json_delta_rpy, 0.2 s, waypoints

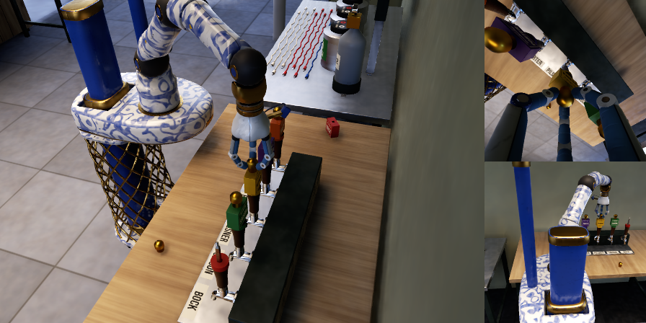R 520 -337 308, 1 0 -100, 27 -96 0, 23, tips 0 -19 147, 16 10 147, -17 8 147. Base. Camera 766 -1020 941, -28 70 -66, 94 34 -4

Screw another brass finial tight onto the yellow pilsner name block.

{"arm": {"position": {"x": 1.3, "y": -0.1, "z": -0.2}, "rotation": {"roll": 0.4, "pitch": -0.3, "yaw": -26.0}, "grip": 0.05, "thumb": {"thumb_x": 0.0, "thumb_y": 9.6, "thumb_z": -4.0}, "index": {"index_x": -13.4, "index_y": -5.3, "index_z": -6.0}, "middle": {"middle_x": 13.0, "middle_y": -5.3, "middle_z": -6.0}}, "base": {"forward": 0.0, "left": -0.1, "turn_left": 0.0}}
